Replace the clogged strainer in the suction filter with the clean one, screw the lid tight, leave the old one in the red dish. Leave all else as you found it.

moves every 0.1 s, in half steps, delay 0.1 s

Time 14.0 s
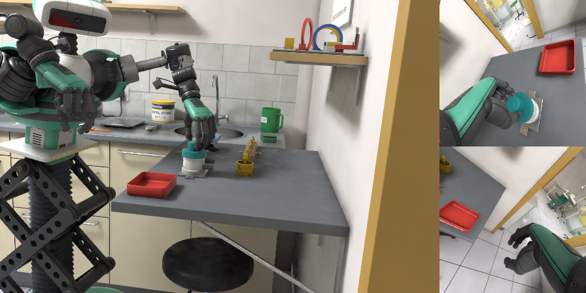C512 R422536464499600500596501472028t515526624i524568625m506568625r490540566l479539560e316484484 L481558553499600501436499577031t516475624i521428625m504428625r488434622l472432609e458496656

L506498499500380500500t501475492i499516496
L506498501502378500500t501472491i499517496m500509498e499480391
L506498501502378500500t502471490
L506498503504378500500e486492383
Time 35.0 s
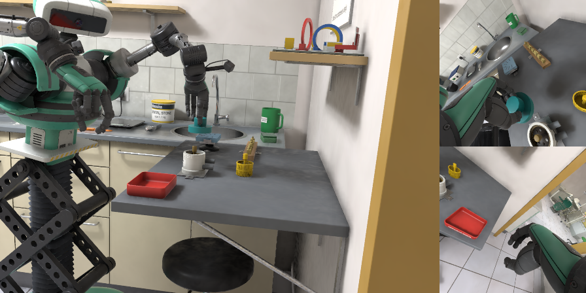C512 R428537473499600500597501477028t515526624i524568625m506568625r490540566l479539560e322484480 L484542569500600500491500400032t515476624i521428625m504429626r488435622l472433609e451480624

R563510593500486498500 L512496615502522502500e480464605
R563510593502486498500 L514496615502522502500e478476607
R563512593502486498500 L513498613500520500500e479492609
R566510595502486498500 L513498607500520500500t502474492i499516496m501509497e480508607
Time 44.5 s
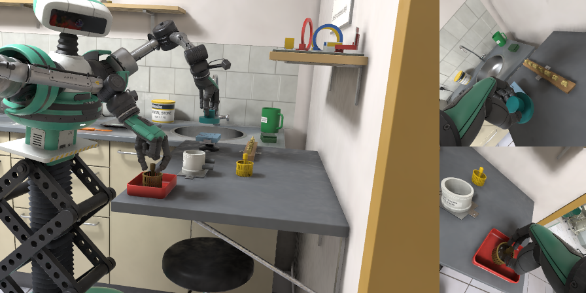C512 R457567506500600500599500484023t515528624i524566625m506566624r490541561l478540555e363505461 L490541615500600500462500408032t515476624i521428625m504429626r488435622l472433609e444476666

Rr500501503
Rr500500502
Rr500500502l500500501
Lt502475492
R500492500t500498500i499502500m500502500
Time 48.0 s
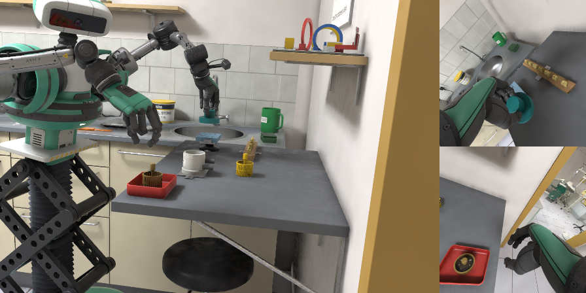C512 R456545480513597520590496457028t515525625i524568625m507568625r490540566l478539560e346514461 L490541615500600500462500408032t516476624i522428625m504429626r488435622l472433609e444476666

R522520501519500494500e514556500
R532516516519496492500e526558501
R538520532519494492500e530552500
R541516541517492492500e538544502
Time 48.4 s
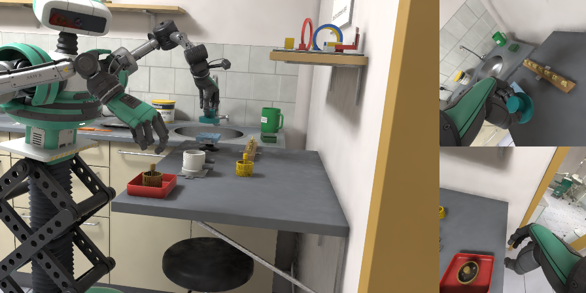C512 R462549482518593533590498457028t515525625i524568625m507568625r490540566l478539560e348525461 L490541614500600500462500408032t516476624i522428625m504429626r488435622l472433609e444475666

R547512553515488492500e547538503
R552506564511484493500e557532503
R553502574509482493500e563522505
R552500582505480493500e569516508
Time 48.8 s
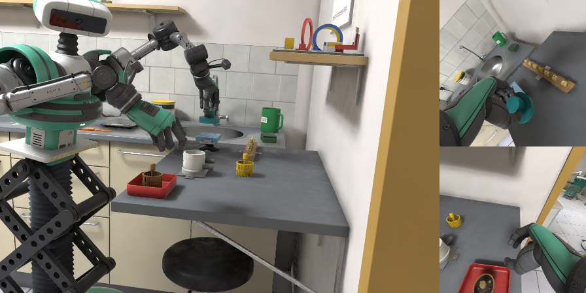C512 R471551494519588543594497466028t515525625i524568625m507568625r490540566l478539560e358533462 L490541615500600500462500408032t516476624i522428625m504429626r488435622l472433609e444476666

R549496589501478494500e569504508
R545492591497476494500e572494510
R541490592495476495500e572484512
R539488590491476495500e570476514
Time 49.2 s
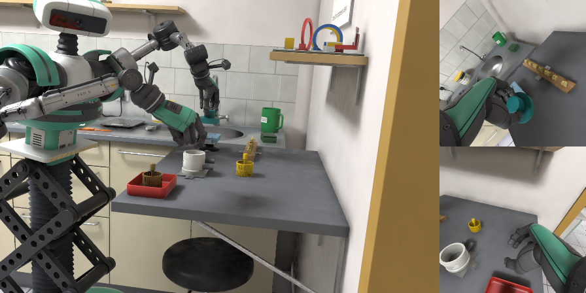C512 R481550511515588546598494481028t515525625i524568625m507568625r490540566l478539560e372534463 L490541615500600500462500408032t516476624i522428625m504429626r488435622l472433609e444476666

R534490585487478495500e566468514
R527490579485480496500e562462515
R522492570483482496500e554460516
R519492562481482496500e550454518
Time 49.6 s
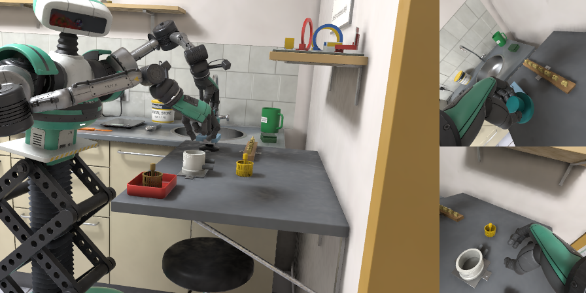C512 R488548527510591540599490497028t515525625i524568625m507568625r490540566l478539560e386528466 L490541615500600500462500408032t516476624i522428625m504429626r488435622l472433609e444476666

R518492552479484496500e545450519
R515496545477486497500e541450519
R514496535479490496500e534454518
R513496527479492496500e526452517
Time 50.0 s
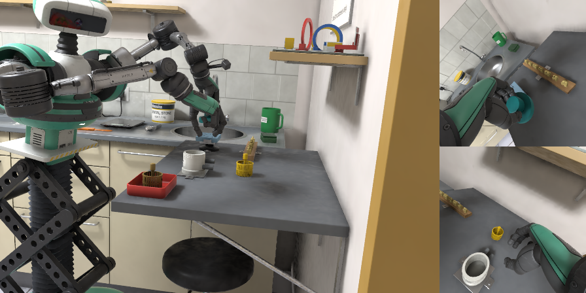C512 R492548537509596527599489509028t515525625i524568625m507568625r490540566l478539560e395519470 L490541615500600500462500408032t516476624i522428625m504429626r488435622l472433609e444476666

R510496519481492496500e520454516
R510494513481494496500e516460514
R507498507483496496500e514470513
R506496503485496496500e509472511
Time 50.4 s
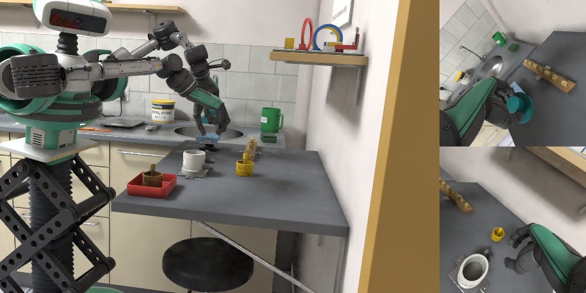C512 R494547540510598515598488515028t515525625i524568625m507568625r490540566l478539560e400510473 L490541615500600500462500408032t516476624i522428625m504429626r488435622l472433609e444476666

R506496503490496497500
R504496502494498499500e505480507
R502500500496500500500
R500498500
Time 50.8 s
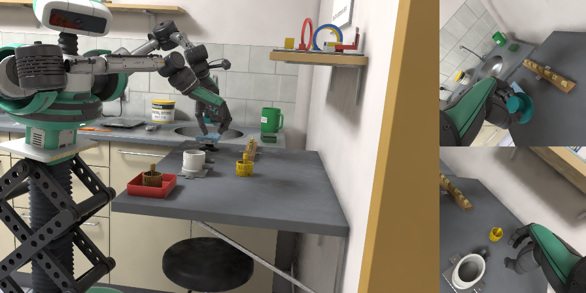C512 R495547540511599508598488518028t515525625i524568625m507568625r490540566l478539560e402505475 L490541615500600500462500408032t516476624i522428625m504429626r488435622l472433609e444476666

hold
hold
hold
R515506510498500500500 Lt501475493
R535516524496502504500
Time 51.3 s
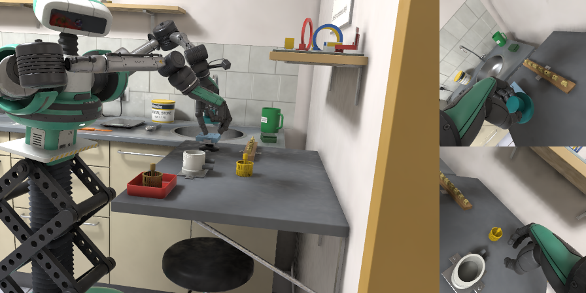C512 R495547540511599508598488518028t515525625i524568625m507568625r490540566l478539560e402505475 L490541615500600500462500408032t516476624i522428625m504429626r488435622l472433609e444476666

R559530539495504509500
R574538550493504511500
R581540553493506511500
R577538551493506509500e570506595 Lt502476493m501509497
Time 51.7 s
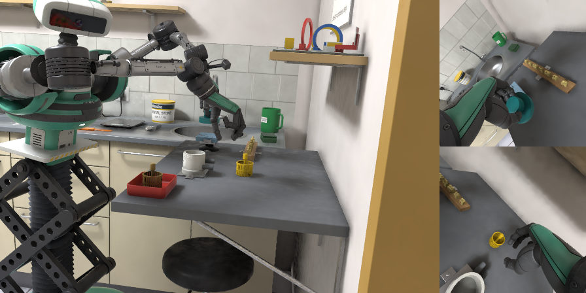C512 R505552546506600504598494517028t515525625i524568625m507568625r490540566l478539560e413505485 L490541615500600500462500408032t515476625i522428625m504429626r488435622l472433609e444476666

R561530541495504507500 Lt502477493i499515496
R544522529496504504500
R524512515
Lt502476492i499516496
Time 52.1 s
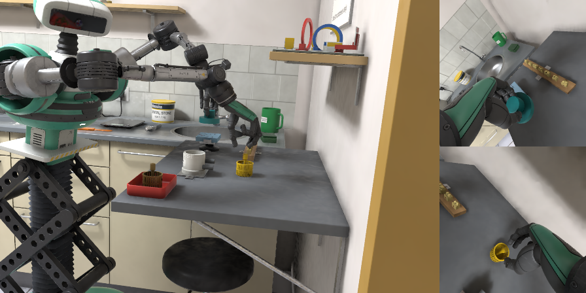C512 R519558554499600500599501513028t515525625i524568625m507568625r490540566l478539560e424507501 L490541615500600500462500408032t515476625i522428625m504429626r488435622l472433609e444476666

R502498500
Lt502475492
R500500500 Lt502473491i499517495m501510496
Lt502472491i499518495m501511496
hold
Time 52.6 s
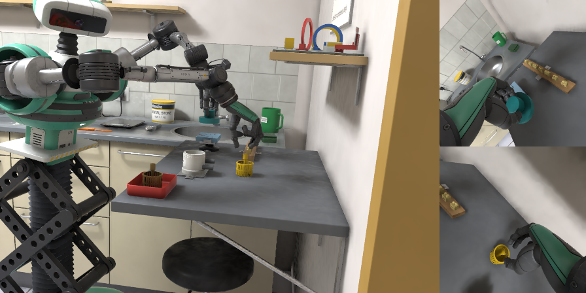C512 R519559555500600500599500513028t515525625i524568625m507568625r490540566l478539560e425508502 L490541615500600500462500408032t515476624i522428625m505429625r488435622l472433609e444476666

Lt503470490i498519495
hold
Lt503471490i499518495
R500500500t500502500i500497500m500498500
R506510499t501505499i499498500r500500499l500500499
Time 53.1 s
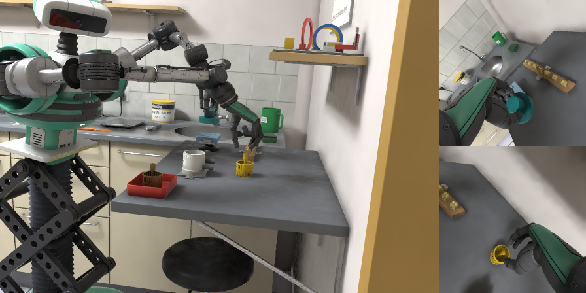C512 R519559555500600500599500513028t515525625i524568625m507568625r490540566l478539560e425508502 L490541615500600500462500408032t515476624i520428625m505429625r488435622l472433609e444476666

R512522499t500502500i500498500r500501500l501500500 Lt502472491m500510497
R512530499
R506532501t500501500i500497500m500497500
R502532500t500503500i500499500m500498500 Lt502473491i499517495
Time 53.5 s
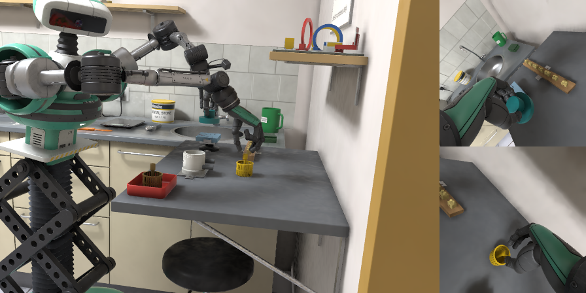C512 R521562554500600500599500513023t515528624i524566625m507566625r490540566l479539560e426510504 L490541615500600500462500408032t515476624i521428625m504429625r488435622l472433609e444476666

R498530500t501508498i499497499m499496499r500500498l500500498
R498520500t500501500i500499500m500499500r500499500l499500500 Lt502474492i499517496
Rt500504499i500497499m500497499r500500499l500500499
Rt499498501i500500501m500500501r500500501l500500501
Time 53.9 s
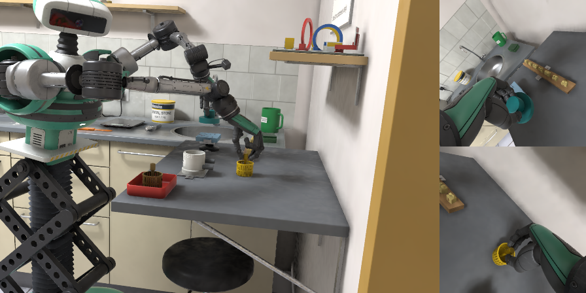C512 R521568555500600500599500513015t516533624i523563625m506563625r490540565l479539559e426513504 L490541615500600500462500408032t515476624i521429625m504429625r488435622l472433609e444476666

Rt500501500i499500500m500499500 Lt502475492
Rt500505499i500498500m500497500r500500498l500500499 Li499516496
Rt500503500i500496500m500495500r500500501l501500500 Lt502476493
Rt500503500r500500501 Lm501509497
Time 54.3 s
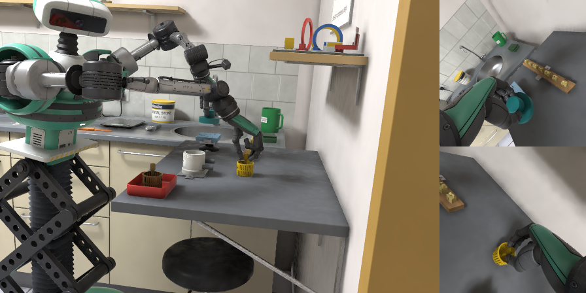C512 R521568555500600500599500513012t515535624i523562625m506561625r490540565l479539559e426513504 L490541615500600500462500408032t515476624i521428625m504429625r488435622l472433609e444476666

Rt500501501i500496500m500496500l500500501
Rt500498501i500495500m500495500
Rt500501500i500499500m500499500
Rt501506498i500499499m500499499r500500499l500500499
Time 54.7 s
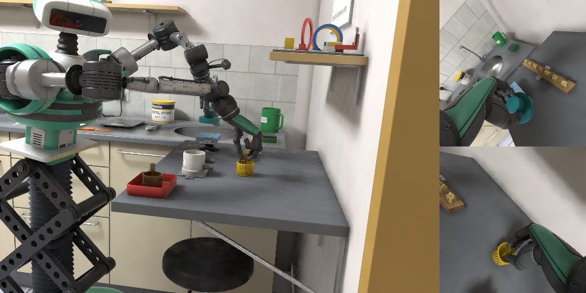C512 R521568555500600500599500513008t515534625i524558626m506556626r490540566l479539560e426513504 L490541615500600500462500408032t515476624i521428625m505429625r488435622l472433609e444476666

Rt501512496i499498498m500498498r500500497l501500497
Rt501512496i499496498m500496498
Ri499494498m500495498r500500497 Lt503475492
Rr500500497l501500497
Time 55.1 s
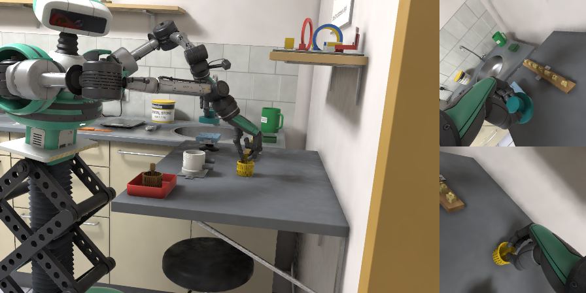C512 R521568554500600500599500513006t515537624i524559625m507556625r490540564l479539557e426513504 L490541615500600500462500408032t515476624i521428625m505429625r488435622l472433609e444476666

hold
Rm499496498r500500497 Lt502473492i499517495m500510497
Rr500500497l500500498
hold
R496488498r500501497l500500498
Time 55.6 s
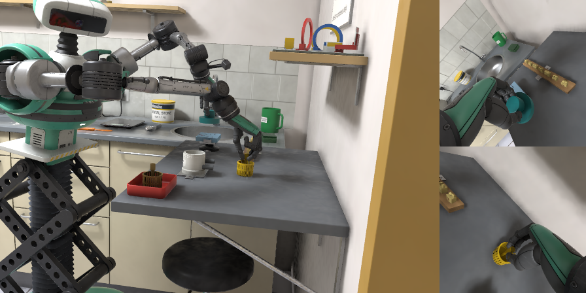C512 R521568554500600500599500513005t515537624i524559625m506556625r491540560l479539554e426513504 L490541615500600500462500408032t516476624i521428625m504429625r488435622l472433609e444476666

R490468497
R477446497
R462432498m500497499r499501499l500501499e483460472
R445426494500498500500e473456459 Lt501474492
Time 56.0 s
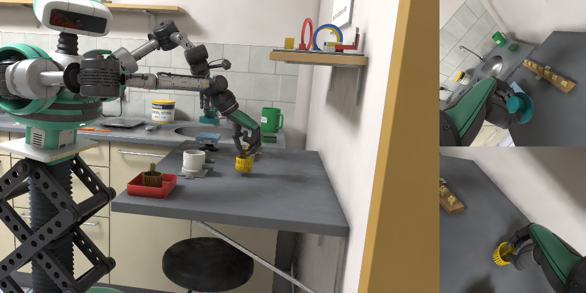C512 R519563554500600500599500513005t515537624i524559625m506555624r491541557l479539552e425510502 L490541615500600500462500408032t516476624i521429625m504429625r488435622l472433609e444476666

R427422493498496500500e462450450
R412428490i499494498r500501499l500501499
R402442489500496500500
R396466488
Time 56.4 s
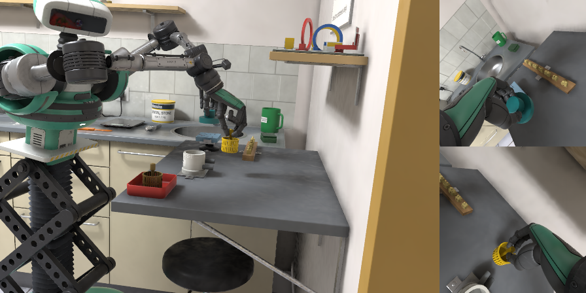C512 R506548553501600500599499514005t515537624i524559625m506556625r490542557l479541552e418501492 L490541615500600500462500408032t515476624i521429625m504429625r488435622l472433609e444476666

R396486488
R412500490e457494457
R439514493e469496473
R468520498
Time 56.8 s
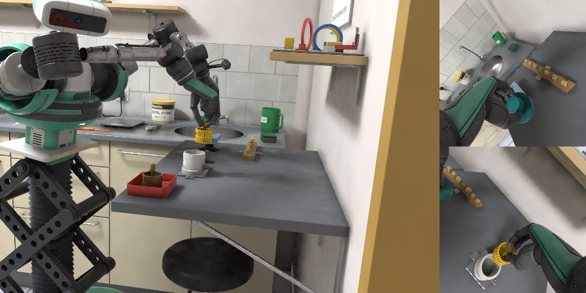C512 R487544551501600500599499515005t515537624i524559625m506556625r490542556l478541551e407499481 L490541615500600500462500408032t515476624i521429625m504429625r488435622l472433609e444476666

R488526499
R498520500
R500514500
R500506500
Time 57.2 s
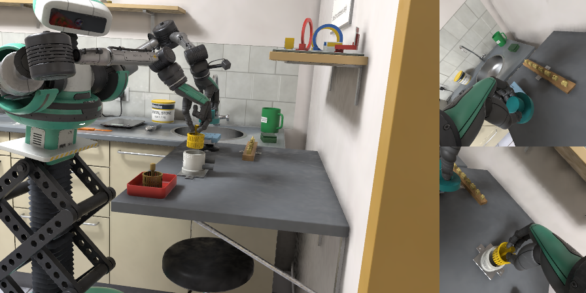C512 R482548551500600500599500516005t515537624i524559625m506556625r490542556l478541551e405500479 L490541615500600500462500408032t515476624i521429625m504429625r488435622l472433609e444476666

hold
hold
hold
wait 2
R500502500498500504500
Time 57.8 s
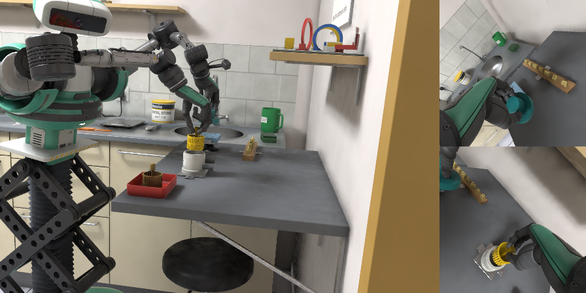C512 R483549551500600500599500516005t515537624i524559625m506556625r490542556l478541551e405500479 L490541615500600500462500408032t515476624i521429625m504429625r488435622l472433609e444476666

R500506502499500510500
R502510502500500514500
R504510504500500518500
R506508501498500514500
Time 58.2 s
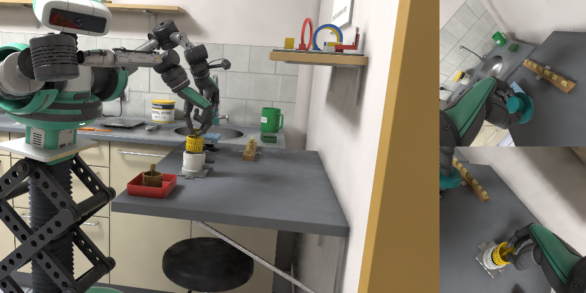C512 R483551551493600500599507516005t515537624i524559625m506556625r490542556l478541551e407500480 L490541615500600500462500408032t515476624i521429625m504429625r488435622l472433609e444476666

R504506502499500508500
R502506500
R504504502
R506502501
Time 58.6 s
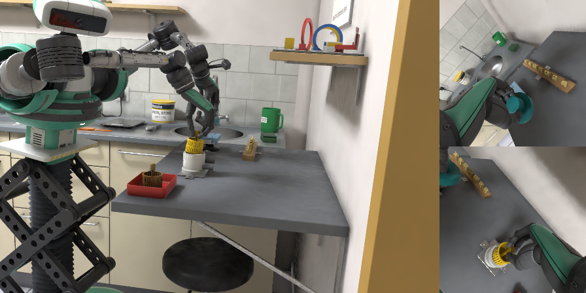C512 R483552551488599500598512515005t515537624i524559625m506556625r490542556l478541551e409501482 L490541615500600500462500408032t515476624i521429625m504429625r488435622l472433609e444476666

R506500501
R504502500500500498500i498493498r500501499l500501500
R498504500502500496500
R494506499501500492500
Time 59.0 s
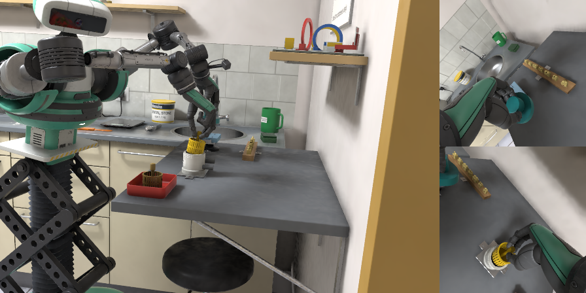C512 R484553551488599500598512515005t515537624i524559625m506556625r490543556l478542551e410501483 L490541615500600500462500408032t515476624i521429625m504429625r488435622l472433609e444476666

R490506497503500488500
R488506497502500486500
R488506497502500486500
R488504497502500486500
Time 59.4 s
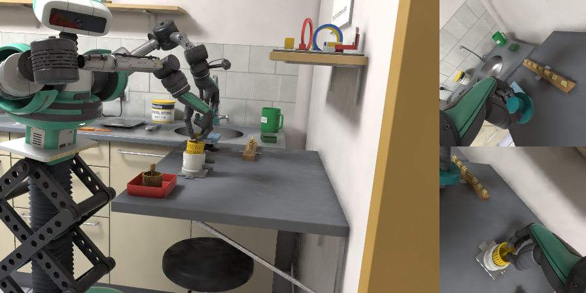C512 R483554551497600501599503516005t515537624i523559625m506556625r490543556l478542551e407502480 L490541615500600500462500408032t515476624i521429625m504429625r488435622l472433609e444476666

R490502499
R496500500502500496500
hold
hold
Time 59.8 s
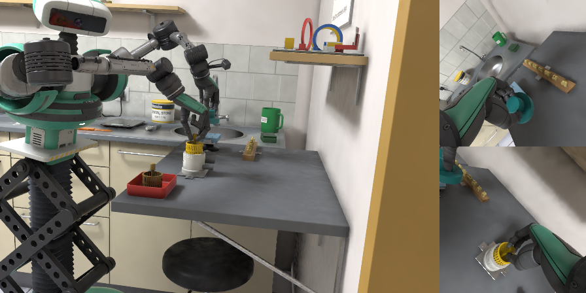C512 R482555551502600502599498516005t515537624i523559625m506556625r490543556l478542551e405503478 L490541615500600500462500408032t515476624i521429625m504429625r488435622l472433609e444476666

hold
R498510498e500496502
R496522498
R496532498
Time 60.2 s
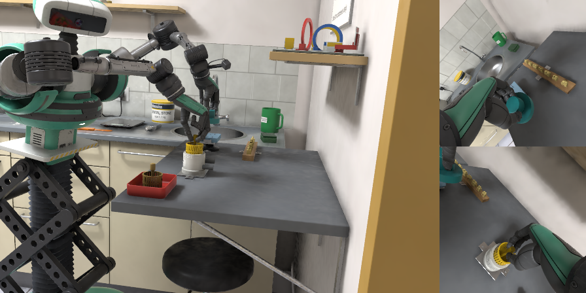C512 R482555551502600502599498516005t515537624i523559625m506556625r490543556l478542551e405503478 L490541615500600500462500408032t515476624i521429625m504429625r488435622l472433609e444476666

R498532500
R500530500
R500524500t501507498i499494498m500498499
R500514500t500502500i500498500m500499500
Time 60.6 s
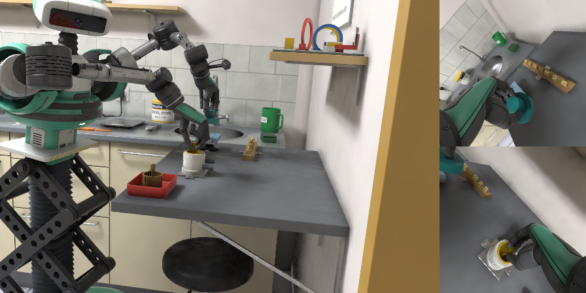C512 R481562551502600502599498516005t515537624i523559625m506556625r490543556l478542551e405505477 L490541615500600500462500408032t515476624i521429625m504429625r488435622l472433609e444476666

R500506500t500499500i500501500m500501500
Rt500499500i500502500m500502500
Rt500498500i500502500m500502500
Rt500498500i500503500m500503500
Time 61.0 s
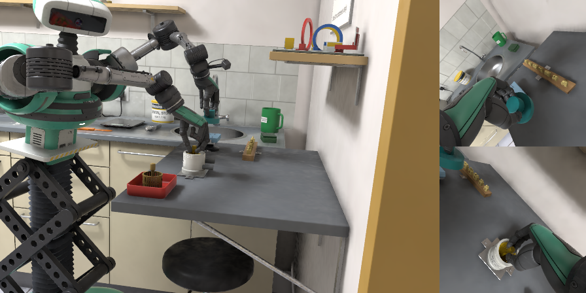C512 R481564551502600502599498516008t515535624i524560626m506557625r490543556l478542551e405506477 L490541615500600500462500408032t515476624i521429625m504429625r488435622l472433609e444475666

Rt500495500i500505500m500507500r500499501l500499501
Ri500503500r500499502
Rt500496500i500502500r500499505l501498505
Rr500499504l501499503
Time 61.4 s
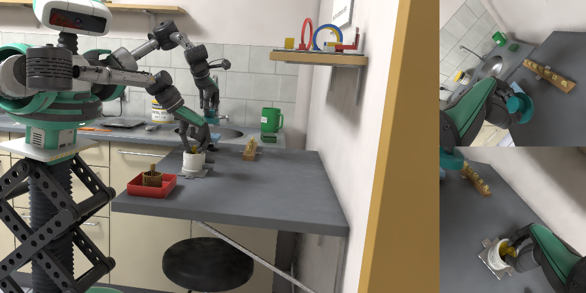C512 R481564551502600502599498516018t515531624i524565626m506563625r490542557l478541552e405506477 L490541615500600500462500408032t515476624i521429625m504429625r488435622l472433609e444476666

Rm500501500r500499507l501498506
hold
Rr500499505l500499504
hold
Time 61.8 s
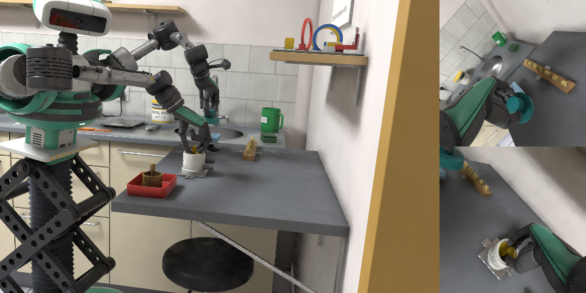C512 R481564551502600502599498516020t515530624i524565626m506565625r490541564l479539558e405506477 L490541615500600500462500408032t515476624i521429625m504429625r488435622l472433609e444476666

Rt500499500
hold
R498488500
R498470500
R500450496t501494500i500506500m500506500
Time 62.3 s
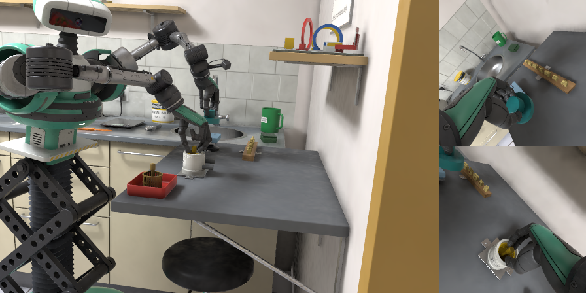C512 R481563551502600502599498516021t514529624i524565626m506565625r490540566l478539559e405506477 L490541615500600500462500408032t515476624i521429625m504429625r488435622l472433609e444476666

R499442490t501488500i500512500m500512500
R497446472500502500500t500484500i500516500m500516500e478476488
R491458443498504500500t500482500i500518500m500518500
R488470415498506502500t500486500i500514500m500514500 L499500488
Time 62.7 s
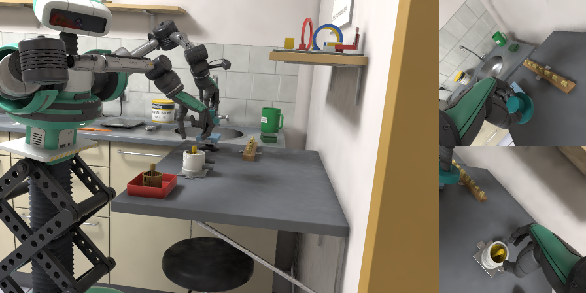C512 R481552547502600502599497515047t515516624i524578626m506578625r490540566l478539559e403502476 L490541615500600500462500408032t515476624i521429625m504429625r488435622l472433609e444476666

R486474399500508502500t500491500 L496498466
R488478395500508502500 L491502439
R487478393498508500500e434506466 L487502411e519490423
R487480393498508500500e434504471 L488504395e521492405
